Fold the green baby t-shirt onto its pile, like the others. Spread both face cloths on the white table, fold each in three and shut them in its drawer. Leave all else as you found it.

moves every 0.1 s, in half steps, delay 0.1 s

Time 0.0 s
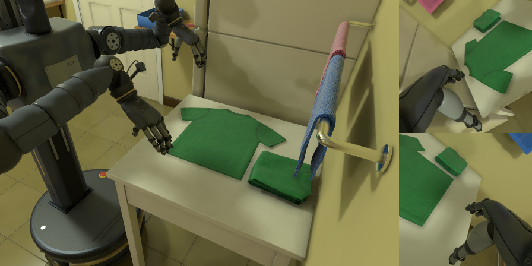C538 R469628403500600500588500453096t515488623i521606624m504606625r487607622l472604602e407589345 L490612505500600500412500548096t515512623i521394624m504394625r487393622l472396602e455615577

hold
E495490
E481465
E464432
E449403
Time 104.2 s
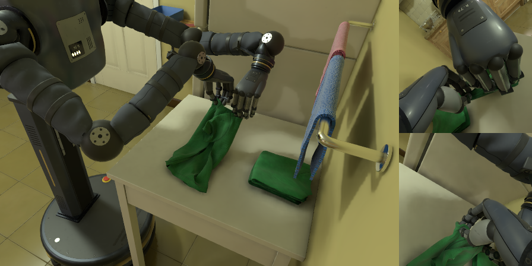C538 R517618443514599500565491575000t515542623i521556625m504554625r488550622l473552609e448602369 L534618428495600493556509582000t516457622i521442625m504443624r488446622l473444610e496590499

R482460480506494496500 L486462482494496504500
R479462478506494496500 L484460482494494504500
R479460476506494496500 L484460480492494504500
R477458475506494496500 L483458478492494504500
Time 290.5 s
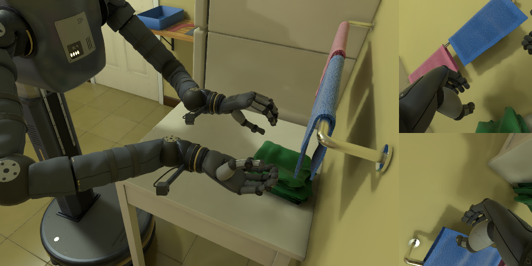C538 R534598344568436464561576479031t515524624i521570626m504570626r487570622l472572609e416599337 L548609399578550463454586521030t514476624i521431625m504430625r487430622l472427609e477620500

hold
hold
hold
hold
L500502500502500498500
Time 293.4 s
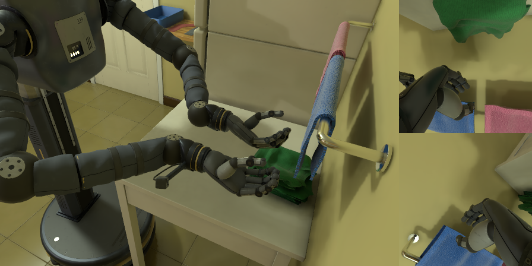C538 R534598343569436466557577471031t515524624i521570626m504570625r487570622l472572609e419598337 L555601392582443490461433563030t514476624i521430625m504430625r487430622l472427609e490601486

L506486492547496478500e508484492
L504490492541496480500e506486494
L502490494535496482500e504490494
L502492494529496484500
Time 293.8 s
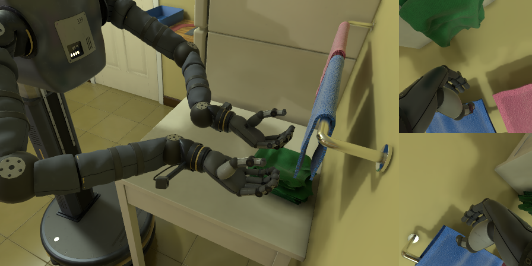C538 R534598343569436466557577471031t515524624i521570626m504570626r487570622l472572609e419598337 L556599389572437473448424539030t514476624i521430625m504430625r487430622l472427609e491598485

L502494496521498489500
L502496496514500493500
L502498498508500496500
hold
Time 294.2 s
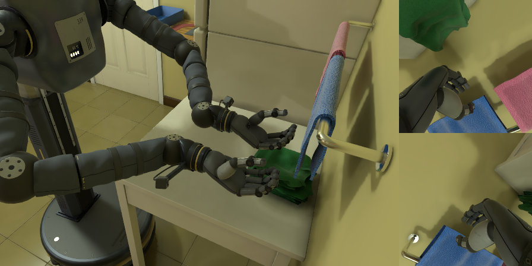C538 R534598343569436466557577471031t515524624i521570626m504570625r487570622l472572609e419598337 L556598388569436466442423529030t514476624i521430625m504430625r487430622l472427609e491596484

hold
hold
Le486526501
L498500500e474548501
Le470552498
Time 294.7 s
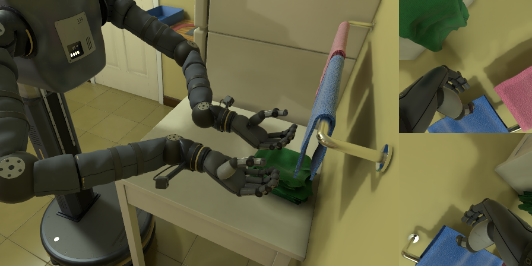C538 R534598343569436466557577471031t515524624i521570626m504570625r487570622l472572609e419598337 L556598388568436466442424529030t514476624i521430625m504430625r487430622l472427609e490598484

Le468550496
Le464548492
Le461544488
Le459540484
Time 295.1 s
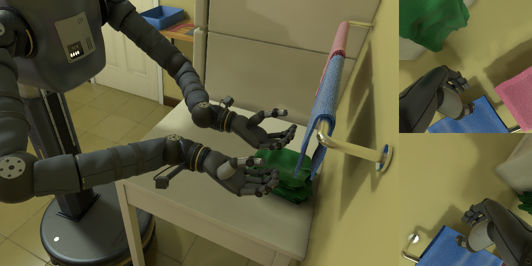C538 R534598343569436466557577471031t515524624i521570626m504570625r487570622l472572609e419598337 L556598388569436466443423529030t514476624i521430625m504430625r487430622l472427609e483609483

Le457538480
Le455536476
Le455532474
Le459526474
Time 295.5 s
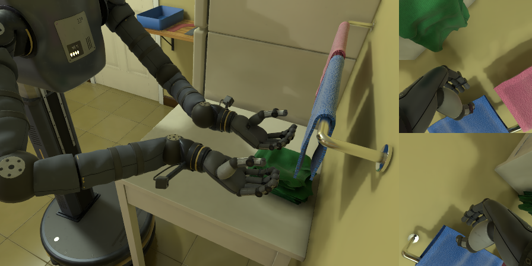C538 R534598343569436466557577471031t515524624i521570626m504570625r487570622l472572609e419598337 L556598388569436466442423529030t514476624i521430625m504430625r487430622l472427609e474617479

hold
hold
hold
hold
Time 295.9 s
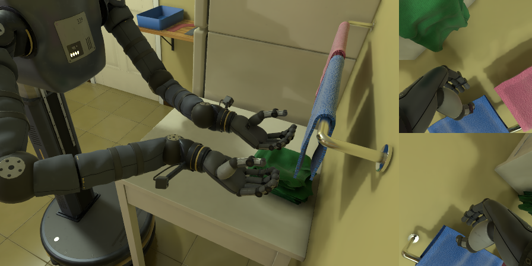C538 R534598343569436466557577471031t515524624i521570626m504570625r487570622l472572609e419598337 L556598388569436466442423529030t514476624i521430625m504430625r487430622l472427609e468621476

R506498496 L506496496
R514496491500500498500 L514494493500500498500
R520492491498500496500 L517490489500500496500e520478493
R521490489498500496500 L519488489498500496500e526474495
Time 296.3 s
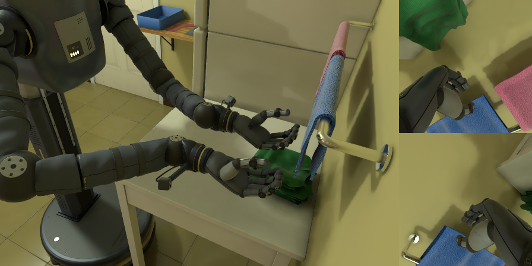C538 R536597342568435466558576471031t515524624i521570626m504570625r487570622l472572609e419598337 L558597387568435466441424529030t514476624i521430625m504430625r487430622l472427609e469619475

R521484489498500496500 L522484491498500496500e528470495
R521482489498498496500 L522482491498500496500e528468495
R517480489498498496500 L518478491498500496500e528466495
R516480491498500496500 L516478491e526468497
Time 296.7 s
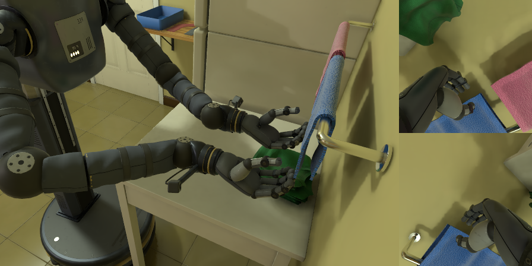C538 R541593339566432468561573470031t515524624i521570626m504570625r487570622l472572609e423596339 L563592384565432468439427530030t514476624i521430625m504430625r487430622l472427609e477611474

R514476493 L514478493498500498500e522472497
R512476495500500496500 L510478495498500496500e516478497
R508478498 L506478498e512482497
R504482498498500498500 L504480498500500498500e510486499
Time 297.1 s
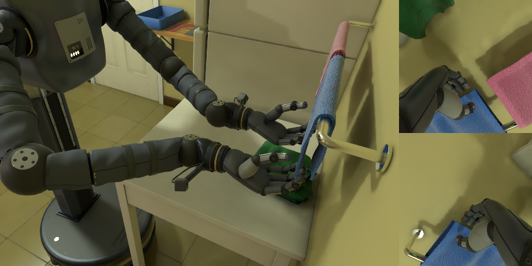C538 R544588338564430468563571469031t515524624i521570626m504570625r487570622l472572609e425595339 L565588383564430468437429531030t514476624i521430625m504430625r487430622l472427609e480606473

R502488498 L502490498e508490500
hold
hold
hold
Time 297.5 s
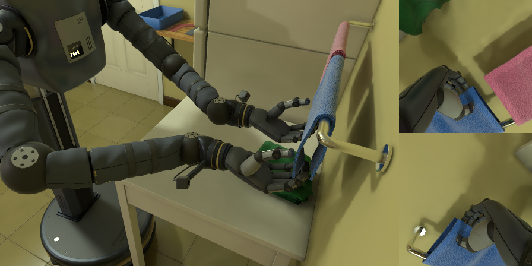C538 R544587338564429469563571469031t515524624i521570626m504570625r487570622l472572609e425594339 L565586383564430468437429531030t514476624i521430625m504430625r487430622l472427609e481605473

hold
hold
hold
hold
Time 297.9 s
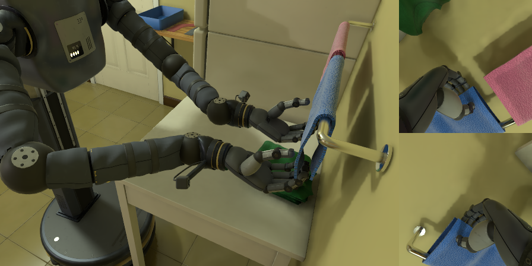C538 R544587338564429469563571469031t515524624i521570626m504570625r487570622l472572609e425594339 L565586383564430468437429531030t514476624i521430625m504430625r487430622l472427609e481605473

hold
Rt500502500i500498500m500498500r500498500l500498500 Lt501499500m500501500r500502500l500502500
Rt500504499i500496499r500493500l500493500 Lt501497500r500505500l500506500
Rt500501500i500498500m500499500r500496500l500496500 L500498500t501500500r500502500l500502500
Rt500501500m500499500r501500500l500500499 Lt500498500i500501500r500504500l500504500e506494504
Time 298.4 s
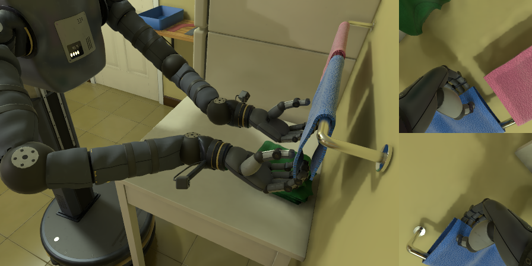C538 R544587338564429469563571469026t515526624i521567625m504568625r487565622l472567610e425594339 L565586383564430468437429531028t515474624i521430625m504431625r487433622l472431610e481605473

Rr500503500l500503500 Lt500501500i500500501r501500500l500499500
Lt500498500i500501500r500502500l500502500
Lt500492498i500503499m500502499r500502500l500502500
R498498500t500501500i500498500m500499500r500495500l500495500 Lt501487497i499507498m500504499
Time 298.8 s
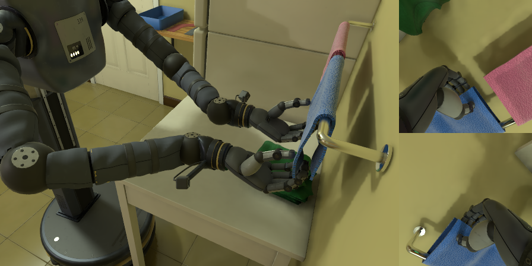C538 R544587338564430469563571469027t515526624i521568626m504568625r487568622l472570609e425594339 L565586383564430468437429531027t515474624i521431625m504431625r487435622l472432610e482604473

Rt500506499i500496499m500498499r500493500l500493500 Lt501487497
Rt500501500i500498500m500499500r500497500l500497500 Li500504499m500503500r500501500l501501500e506494504
Rt500505499i500497499m500498499r500496500l500496500 Lt500495499i500503500m500503500r500502500l501502500
Rt501508498i500495499m500497500 L500498502i500503500l500503500
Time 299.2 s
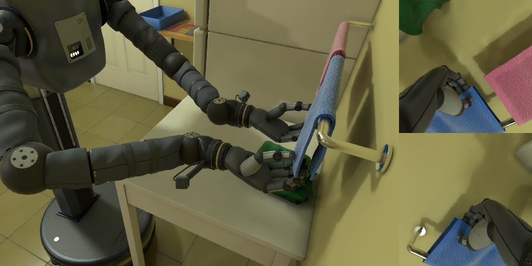C538 R544587338564430469563571469021t515529624i521565625m504566625r487563622l472565609e425594339 L565586383564430468437429531008t516460621i521438624m504436624r487437622l473435610e483603474

Rt501513497i500493498m500496499 L498498500t500497500i500503500m500503500r500503500l500503500e504494504
R498498500t501511497r500498500 Li500503500m500503500r500503500l500503500e508490506
Rt500507498i500495499m500497499r500498500l500498500 L498498500t500497500r500503500l500503500
Rt500504499r500498500 Lt500497499i500503499m500503499r500503500l500503500
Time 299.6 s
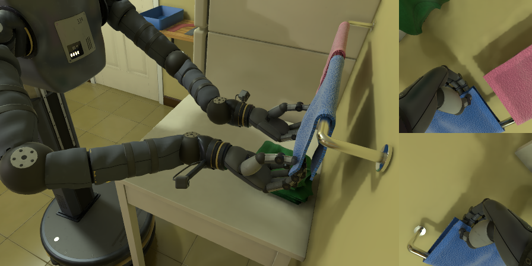C538 R544586338564430469563571469004t516541621i521558624m504562624r487560622l472562609e425594339 L565586383564430468437429531002t516458621i521441624m504440624r487440622l472438610e484602474

R500498502m500498500r500498500l500498500 Li500503499r500503500l500503500
Rt500504499i500497499m500498500r500498500l500498500 Lm500502500
Rm500498500r500498500l500498500 Lt500497499e506492504
Rt500504499i500496499m500498500r500498500l500498500 L500498502i500503499
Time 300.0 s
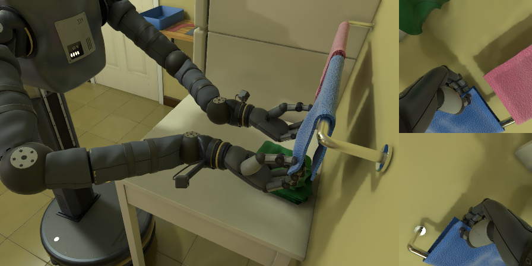C538 R544586338564429469563571469002t516542621i521558624m504560624r487558622l472560609e425594339 L565586383564430468437429531001t516457621i521441624m504442624r487443622l472441610e485601475

Lt500496499m500501500e508488504
Rt500504499i500495499l500499500 Li500504500m500502500r500501500l500501500
R498498500t500505499m500498500r500499500l500499500
Rl500499500 Li500504499
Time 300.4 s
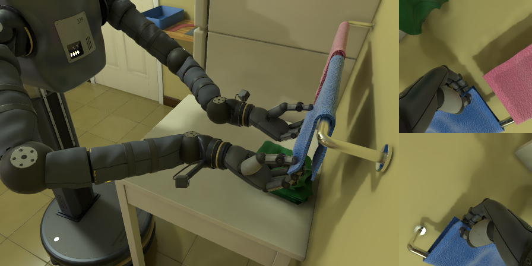C538 R544586338564430469563571469001t516542622i521557624m504558624r487556622l472558609e425594339 L565586383564430468437429531000t516457621i521442624m504443624r487444622l472442610e486600475

Rt500506498i499495499r500498500l500498500 Lt500494498i500505498m501502499r500502500l500502500
Rt500506498i499494499m500498500r500498500
Ri500493498r500498500l500498500 L498498500
Rt501507498i500493498r500498500
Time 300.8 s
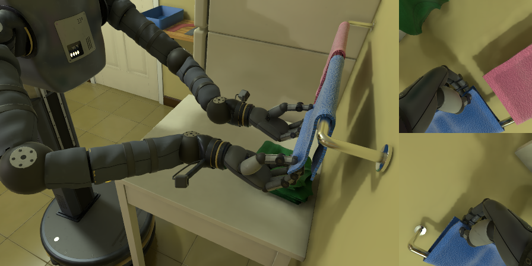C538 R544586338564430469563571469000t516542622i521557625m504557624r487554622l472556609e425594339 L565586383564430468437429531000t516457621i521442624m504443624r487446622l472444610e486600475

Rm500498499l500498500
hold
Rt500508497i499492497r500499500
hold
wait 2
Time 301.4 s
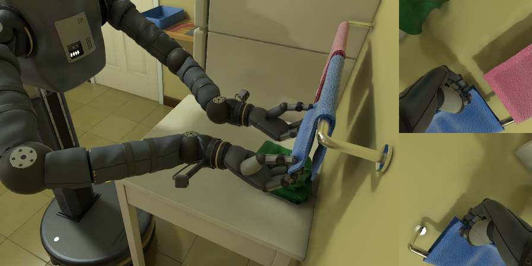C538 R544586338564429469563571469000t516542622i520557625m504556624r487552622l473554609e425594339 L565586383564430468437429531000t516457621i521442624m505443624r487446622l472444610e486600475

hold
R492496504 L492496504
R484492509502500502500 L486492507500498502500
R481488511502500504500 L483488511500498504500
R479486511 L479486511502498504500
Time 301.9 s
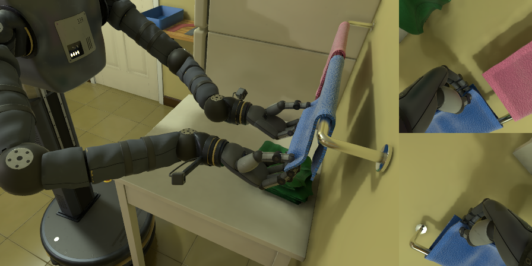C538 R541585340565431468562572470000t516542622i520557625m504556624r487552622l473554609e423593337 L562584384565431469438428530000t516457621i521442624m505443624r487446622l472444610e486601478

R477484511502500502500 L479486511502498504500e507502518
R477484513502500504500 L477486511500496504500e507500516
R475482515502500504500 L475482513500496504500e505502516
R471480516502500504500 L473480513502496504500
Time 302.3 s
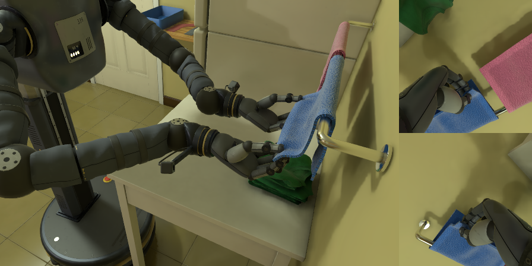C538 R536581342567433467560574471000t516542622i520557625m504556624r487552622l473554609e420592335 L557581387568433469439426528000t516457621i521442624m505443624r487446622l472444610e487602481

R471478516502500506500 L471480516502496504500
R471478516502500506500 L471478516502496506500
R469476518504500508500 L471476516502496508500
R469472516505502510500 L471472516503496510500
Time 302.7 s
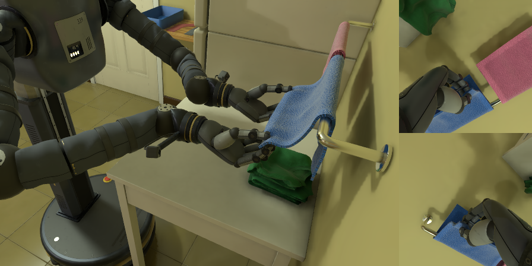C538 R530577345569436466557577472000t516542622i520557625m504556624r487552622l473554609e417590332 L552577390571437470442423525000t516457621i521442624m505443624r487446622l472444610e488602483

R469470518505500510500 L469472516505496510500
R471470518505500510500 L469470518505494510500
R471470518505500510500 L471470518503494510500
R469470516505500510500 L469470516503496510500
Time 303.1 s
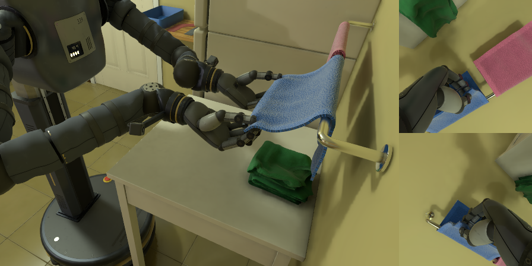C538 R523570350575444464550583475000t516542622i520557625m504556624r487552622l473554609e415585329 L545571394578444471448417520000t516457621i521442624m505443624r487446622l472444610e489601484

R469474518507500510500 L469474516505496510500
R469476518506500508500 L469476518505496510500
R471478518504500508500 L469478518503496510500
R471480520502502508500 L469480518503496510500
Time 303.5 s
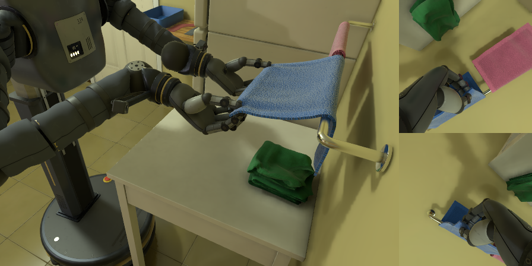C538 R516566353578451462544587479000t516542622i520557625m504556624r487552622l473554609e414581328 L538566398582451471454413516000t516456621i521442624m505443624r487446622l472444610e489600483

R471484520502502508500 L471482520502496508500
R473484519504500508500 L473484519502498508500
R475484517504500506500 L475486517502498508500
R475488517502500506500 L475486517500498506500
